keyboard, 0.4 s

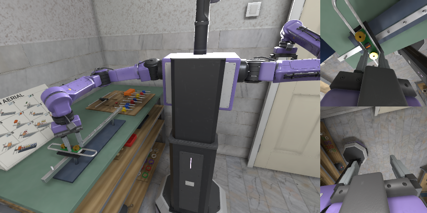R 685 249 896, 0 100 0, 96 0 -28, 94. L -376 413 493, 0 100 0, 84 0 55, 33. Base. Camera 1315, -2 45 89, 100 5 0

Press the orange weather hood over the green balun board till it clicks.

L> r8 w3
